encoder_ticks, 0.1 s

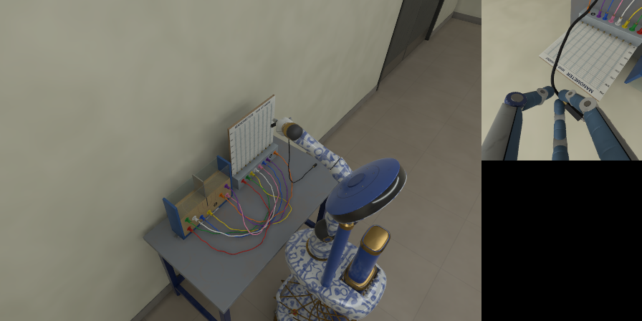R joints -41 -15 -35 83 -48 62 -66, 500 -169 625, 70 -51 -50, 43 86 -29, 10, tips 0 -22 147, 5 0 148, -12 2 148. Torso joints 568. Base. Camera -256 951 1768, 47 -51 -72, -76 -65 -3
1582,1880,1646,2990,1505,2757,1296,10,0,-22,147,5,0,148,-12,2,148,568,0,0,2048

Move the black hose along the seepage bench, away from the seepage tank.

1546,1900,1659,3023,1551,2809,1261,8,0,-22,147,-10,-3,140,3,1,142,567,0,0,2048
